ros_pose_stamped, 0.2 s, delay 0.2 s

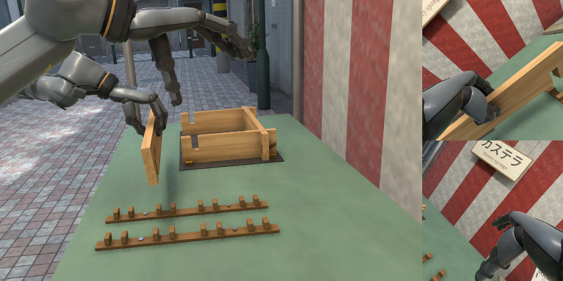R 618 -328 1121, 51 0 -86, 86 0 51, 96, tips 17 -13 122, 29 106 123, 6 107 125, -18 107 121. L 594 4 951, 27 -8 -96, -91 30 -28, 12, tips 17 -28 123, 24 -57 124, 6 -57 124, -14 -58 120. Base. Camera 421 -866 1196, 33 89 -30, 93 -36 -7
right_pose: {position: {x: 0.6180, y: -0.3276, z: 1.1209}, orientation: {x: 0.682, y: 0.683, z: 0.186, w: 0.185}}
right_gripper: {position: 0.0960}
right_thumb: {thumb_x: 0.0168, thumb_y: -0.0127, thumb_z: 0.1219}
right_index: {index_x: 0.0291, index_y: 0.1060, index_z: 0.1235}
right_middle: {middle_x: 0.0056, middle_y: 0.1070, middle_z: 0.1246}
right_ring: {ring_x: -0.0180, ring_y: 0.1068, ring_z: 0.1211}
left_pose: {position: {x: 0.5942, y: 0.0041, z: 0.9511}, orientation: {x: -0.582, y: 0.801, z: -0.111, w: 0.086}}
left_gripper: {position: 0.0121}
left_thumb: {thumb_x: 0.0173, thumb_y: -0.0285, thumb_z: 0.1232}
left_index: {index_x: 0.0244, index_y: -0.0571, index_z: 0.1243}
left_middle: {middle_x: 0.0056, middle_y: -0.0571, middle_z: 0.1242}
left_ring: {ring_x: -0.0135, ring_y: -0.0575, ring_z: 0.1201}
base: {forward: 0.0000, left: 0.0000, turn_left: 0.000}

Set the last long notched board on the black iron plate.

right_pose: {position: {x: 0.6177, y: -0.3278, z: 1.1210}, orientation: {x: 0.682, y: 0.683, z: 0.186, w: 0.185}}
left_pose: {position: {x: 0.6532, y: 0.0860, z: 0.9643}, orientation: {x: -0.582, y: 0.803, z: -0.103, w: 0.081}}
left_gripper: {position: 0.0004}
left_thumb: {thumb_x: 0.0209, thumb_y: -0.0622, thumb_z: 0.1085}
left_index: {index_x: 0.0224, index_y: -0.0373, index_z: 0.1153}
left_middle: {middle_x: 0.0056, middle_y: -0.0474, middle_z: 0.1198}
left_ring: {ring_x: -0.0136, ring_y: -0.0536, ring_z: 0.1186}
